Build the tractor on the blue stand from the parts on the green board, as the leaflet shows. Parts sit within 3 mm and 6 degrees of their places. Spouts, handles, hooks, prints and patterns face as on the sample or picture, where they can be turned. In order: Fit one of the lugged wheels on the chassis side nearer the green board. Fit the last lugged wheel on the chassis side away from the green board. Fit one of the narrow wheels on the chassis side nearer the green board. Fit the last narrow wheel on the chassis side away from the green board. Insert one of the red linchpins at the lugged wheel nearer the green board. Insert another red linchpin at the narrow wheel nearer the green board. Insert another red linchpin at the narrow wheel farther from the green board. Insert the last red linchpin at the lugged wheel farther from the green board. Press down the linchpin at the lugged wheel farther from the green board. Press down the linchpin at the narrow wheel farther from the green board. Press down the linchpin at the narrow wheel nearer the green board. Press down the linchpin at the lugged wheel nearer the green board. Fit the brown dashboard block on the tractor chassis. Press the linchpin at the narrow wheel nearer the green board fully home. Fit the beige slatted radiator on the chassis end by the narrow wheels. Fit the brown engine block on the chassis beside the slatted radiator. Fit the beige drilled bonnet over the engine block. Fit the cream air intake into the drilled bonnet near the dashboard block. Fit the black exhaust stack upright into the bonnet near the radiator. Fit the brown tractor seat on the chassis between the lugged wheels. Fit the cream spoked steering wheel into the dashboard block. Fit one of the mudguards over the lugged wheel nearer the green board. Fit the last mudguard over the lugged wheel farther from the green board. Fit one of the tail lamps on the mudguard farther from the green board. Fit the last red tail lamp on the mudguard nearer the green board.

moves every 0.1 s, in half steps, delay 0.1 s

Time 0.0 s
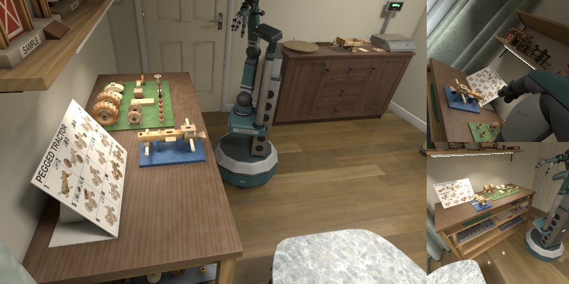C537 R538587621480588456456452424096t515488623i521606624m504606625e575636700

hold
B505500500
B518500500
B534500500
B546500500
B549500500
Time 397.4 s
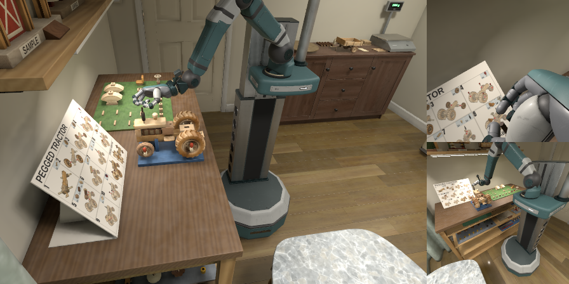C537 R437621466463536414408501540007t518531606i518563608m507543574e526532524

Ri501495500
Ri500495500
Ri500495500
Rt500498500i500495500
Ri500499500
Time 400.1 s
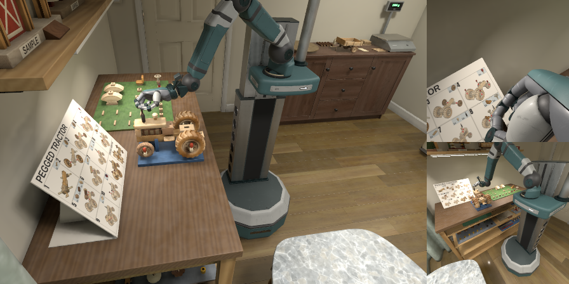C537 R436625467463536414408501540000t518541606i520550607m506544565e524534523

Rm500501498
hold
hold
R501502498
R501496498
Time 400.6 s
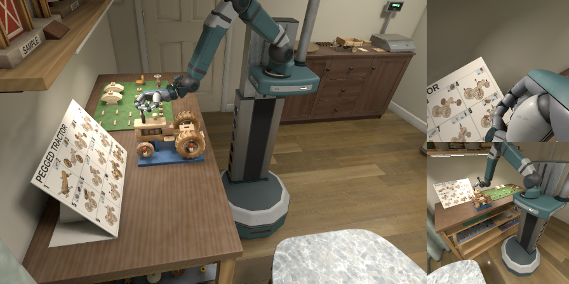C537 R436626467463536414408501540000t518541606i520550607m506545563e524535523

R501488498
R500486500t503519487i504484487
R502490501i504483487
Rt503520486i504482486
R500500500
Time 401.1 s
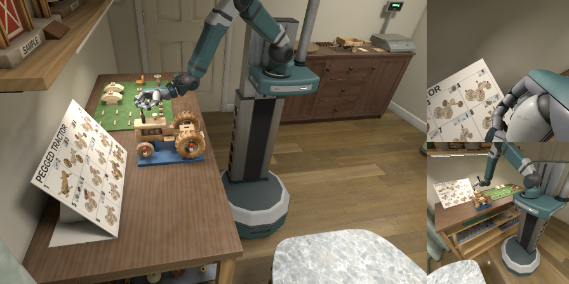C537 R436623467463536414408501540000t518541606i520550607m506545563e525533524

Ri504483487
Rt503519487i504484487
Rt503518487
Rt502514490i503488491m500501498
Rt502510492i503491493m500501497
Rt501506495i502495496
Rt501502497i501499498m500501498
R498504499t500499499i500502500m501500500
R496506500m500499503
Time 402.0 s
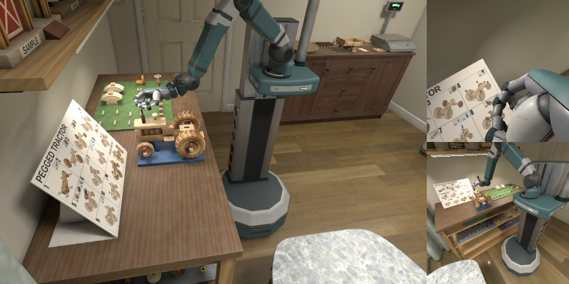C537 R436623467463536414408501540000t518540605i523550606m506546560e525533524

R496508500t500499500m500498506
R497508501t500502499i500498499m500498506
R503508499t502511494i502491494m500499505
R505508498t503518488i503485488m500500501
R506508497t502515490i504486490m500500497
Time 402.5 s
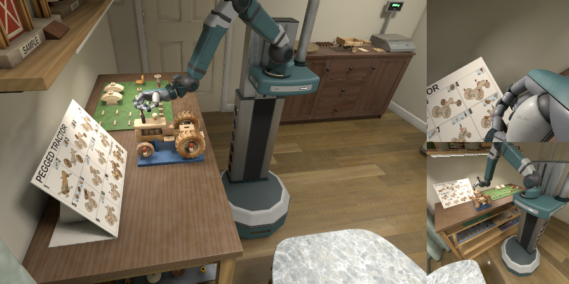C537 R436625467463536414408501540000t518540605i520551606m507544566e524535523

R506508497t502516489i504485489m500500497
R505510496t503519487i504483487m500500497
Rm500501498
R501506498i504482487
R500500500t503520487m500501500
